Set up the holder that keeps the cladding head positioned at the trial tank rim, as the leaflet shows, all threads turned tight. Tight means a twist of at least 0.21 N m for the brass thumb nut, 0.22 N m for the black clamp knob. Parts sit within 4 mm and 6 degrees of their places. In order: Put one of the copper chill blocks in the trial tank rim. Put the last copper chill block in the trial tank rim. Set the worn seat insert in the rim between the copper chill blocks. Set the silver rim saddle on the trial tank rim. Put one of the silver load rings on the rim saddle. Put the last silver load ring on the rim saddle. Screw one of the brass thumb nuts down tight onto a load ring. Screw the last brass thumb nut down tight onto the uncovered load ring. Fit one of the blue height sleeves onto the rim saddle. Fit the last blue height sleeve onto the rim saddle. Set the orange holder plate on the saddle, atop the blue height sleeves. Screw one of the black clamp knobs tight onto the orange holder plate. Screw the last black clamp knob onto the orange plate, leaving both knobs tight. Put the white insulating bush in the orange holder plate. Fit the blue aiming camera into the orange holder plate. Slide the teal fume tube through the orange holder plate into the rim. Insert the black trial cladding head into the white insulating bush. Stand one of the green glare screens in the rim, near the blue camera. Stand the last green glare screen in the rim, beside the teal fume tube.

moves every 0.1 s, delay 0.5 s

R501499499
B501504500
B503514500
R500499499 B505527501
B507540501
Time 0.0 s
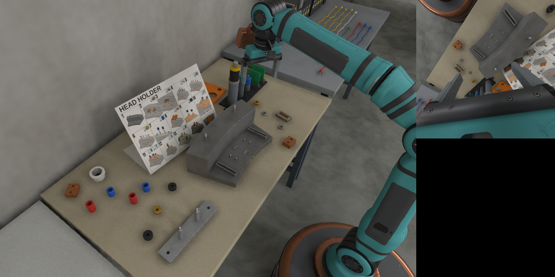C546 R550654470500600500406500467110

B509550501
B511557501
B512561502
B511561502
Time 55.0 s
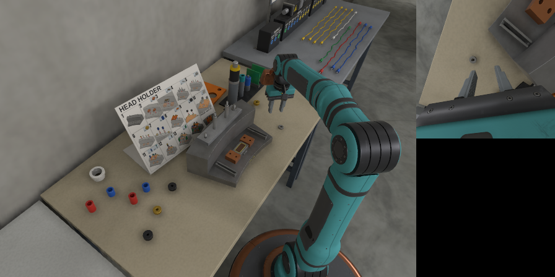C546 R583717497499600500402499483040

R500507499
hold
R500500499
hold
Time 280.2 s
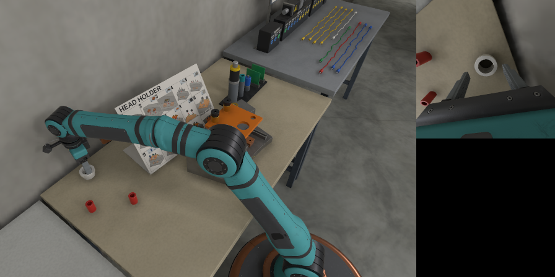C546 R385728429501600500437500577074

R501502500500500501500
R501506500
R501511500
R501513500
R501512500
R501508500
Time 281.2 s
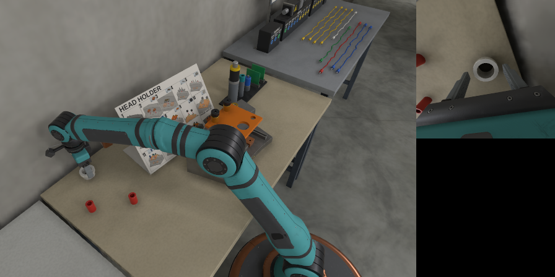C546 R385733429500600500437500578074

R501499499500500500460
R501497499500500500490
R501491500500500500490
R501482500500500500490
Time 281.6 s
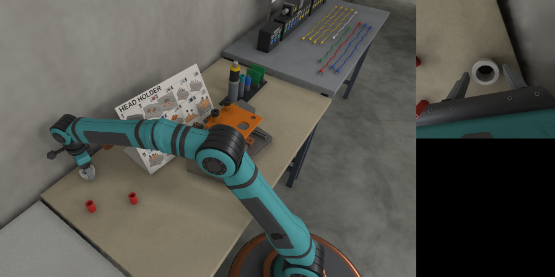C546 R385736429500600500437500578074

R501465500
R501448499
R502432499
R503422500
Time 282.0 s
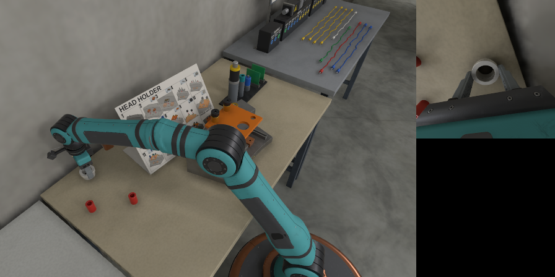C546 R386735429499600500437500578057

R509418501
R517418502
R529422504500499500500
R541428506
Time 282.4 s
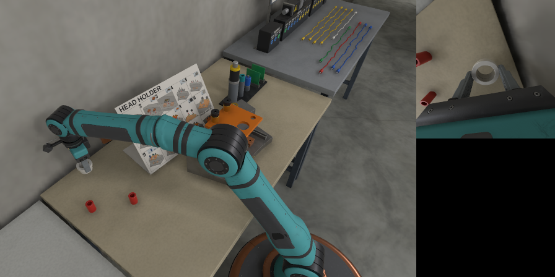C546 R386723429500600500437500578057

R555441509
R566452511500499500500
R575466512
R579477513500499500500
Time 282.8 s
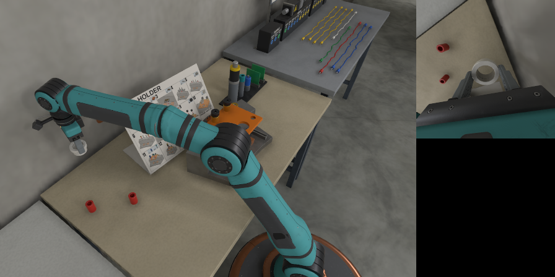C546 R389696430499600500437500578057

R582487513500499499500
R582493513500498499500
R583495513
R583496514
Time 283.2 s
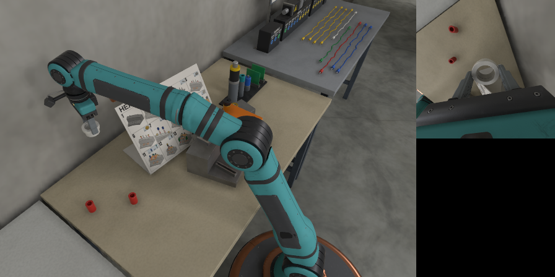C546 R407677433499600500436499577057

R583496514501499500500
R583496514
R583496513501498500500
R583496513
